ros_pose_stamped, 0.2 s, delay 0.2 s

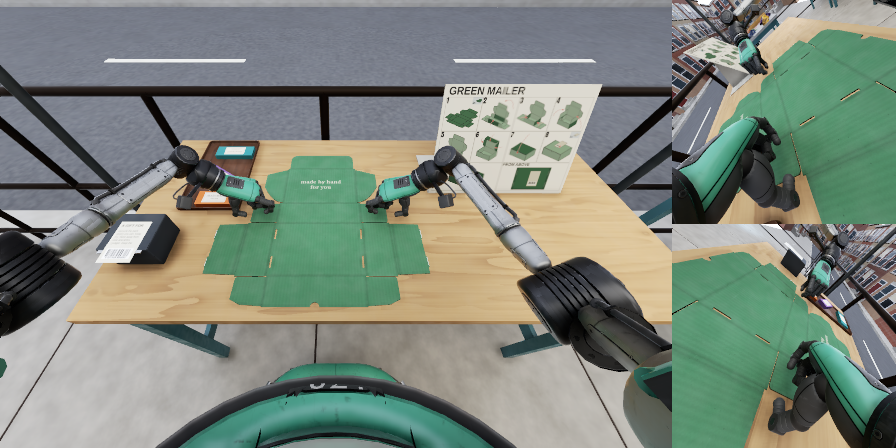R 542 -143 18, 1 7 -100, 9 99 7, 29, tips 16 16 107, 16 77 107, 6 43 74, -10 40 66, -21 39 60. L 540 227 20, 1 -7 -100, -9 99 -7, 30, tips 16 -16 107, 16 -78 108, 6 -44 74, -10 -40 66, -21 -39 60. Base. Head 0 49. Camera 113 0 552, 60 0 -80, 0 -100 0
right_pose: {position: {x: 0.5421, y: -0.1429, z: 0.0178}, orientation: {x: 0.044, y: 0.998, z: 0.034, w: 0.004}}
right_gripper: {position: 0.0294}
right_thumb: {thumb_x: 0.0160, thumb_y: 0.0160, thumb_z: 0.1071}
right_index: {index_x: 0.0163, index_y: 0.0773, index_z: 0.1073}
right_middle: {middle_x: 0.0065, middle_y: 0.0435, middle_z: 0.0742}
right_ring: {ring_x: -0.0099, ring_y: 0.0403, ring_z: 0.0659}
right_little: {little_x: -0.0209, little_y: 0.0392, little_z: 0.0598}
left_pose: {position: {x: 0.5404, y: 0.2267, z: 0.0196}, orientation: {x: -0.046, y: 0.998, z: -0.037, w: 0.006}}
left_gripper: {position: 0.0301}
left_thumb: {thumb_x: 0.0157, thumb_y: -0.0157, thumb_z: 0.1071}
left_index: {index_x: 0.0159, index_y: -0.0780, index_z: 0.1077}
left_middle: {middle_x: 0.0063, middle_y: -0.0436, middle_z: 0.0744}
left_ring: {ring_x: -0.0099, ring_y: -0.0401, ring_z: 0.0663}
left_little: {little_x: -0.0214, little_y: -0.0389, little_z: 0.0597}
base: {forward: 0.0000, left: 0.0000, turn_left: 0.000}
head: {pan: -0.002, tilt: 0.848}

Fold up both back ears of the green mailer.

right_pose: {position: {x: 0.5426, y: -0.1404, z: 0.0040}, orientation: {x: 0.044, y: 0.998, z: 0.034, w: 0.004}}
right_gripper: {position: 0.0297}
right_thumb: {thumb_x: 0.0163, thumb_y: 0.0158, thumb_z: 0.1070}
right_index: {index_x: 0.0163, index_y: 0.0775, index_z: 0.1073}
right_middle: {middle_x: 0.0065, middle_y: 0.0435, middle_z: 0.0735}
right_ring: {ring_x: -0.0100, ring_y: 0.0404, ring_z: 0.0653}
right_little: {little_x: -0.0213, little_y: 0.0392, little_z: 0.0590}
left_pose: {position: {x: 0.5409, y: 0.2293, z: 0.0056}, orientation: {x: -0.046, y: 0.998, z: -0.037, w: 0.006}}
left_gripper: {position: 0.0300}
left_thumb: {thumb_x: 0.0156, thumb_y: -0.0157, thumb_z: 0.1070}
left_index: {index_x: 0.0157, index_y: -0.0782, index_z: 0.1077}
left_middle: {middle_x: 0.0063, middle_y: -0.0435, middle_z: 0.0744}
left_ring: {ring_x: -0.0101, ring_y: -0.0405, ring_z: 0.0661}
left_little: {little_x: -0.0211, little_y: -0.0389, little_z: 0.0597}
